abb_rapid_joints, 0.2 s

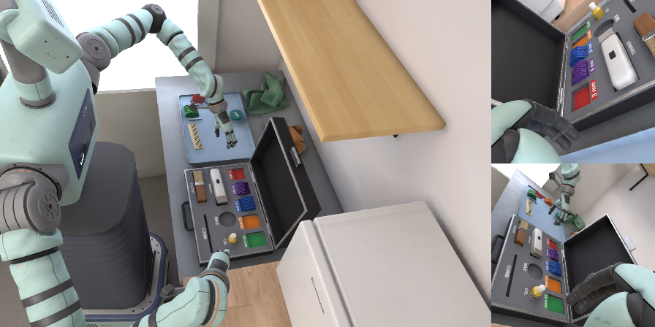R joints 25 54 6 110 129 -111 0, 421 -291 242, 3 10 -99, 35 93 11, 50, tips 13 8 105, 18 70 106, 3 71 105. L joints 51 77 -71 109 88 -33 1, 447 254 77, 2 0 -100, -64 77 -1, 52, tips 13 -7 105, 18 -71 105, 3 -72 106. Torso joints 290. Base. Camera 381 -592 1061, 11 60 -79, 99 -3 12
T_ROB_R: MoveAbsJ [24.6,54.5,5.9,109.9,129.3,-110.9,-0.4], vmax, fine, tool0;
T_ROB_R: g_MoveTo 49.7;
T_ROB_R: Set_thumb [12.9,8.4,104.5];
T_ROB_R: Set_index [17.7,70.4,105.6];
T_ROB_R: Set_middle [3.5,70.9,105.4];
T_ROB_L: MoveAbsJ [51.1,76.9,-71.2,109.1,88.1,-32.8,1.3], vmax, fine, tool0;
T_ROB_L: g_MoveTo 52.1;
T_ROB_L: Set_thumb [12.8,-6.9,104.6];
T_ROB_L: Set_index [17.6,-71.4,105.4];
T_ROB_L: Set_middle [3.3,-71.8,105.6];
Set_torso [289.6];
Set_base [0.0,0.0,0.0];

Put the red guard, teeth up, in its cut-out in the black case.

T_ROB_R: MoveAbsJ [24.7,54.5,5.8,109.9,129.3,-111.0,-0.4], vmax, fine, tool0;
T_ROB_R: g_MoveTo 49.4;
T_ROB_R: Set_thumb [12.1,8.5,104.5];
T_ROB_R: Set_index [17.7,69.7,105.6];
T_ROB_R: Set_middle [3.5,70.8,105.3];
T_ROB_L: MoveAbsJ [46.0,85.5,-70.4,110.9,90.6,-27.4,-1.8], vmax, fine, tool0;
T_ROB_L: g_MoveTo 52.9;
T_ROB_L: Set_index [17.6,-71.6,105.4];
T_ROB_L: Set_middle [3.3,-72.5,105.6];
Set_base [0.2,0.0,0.0];
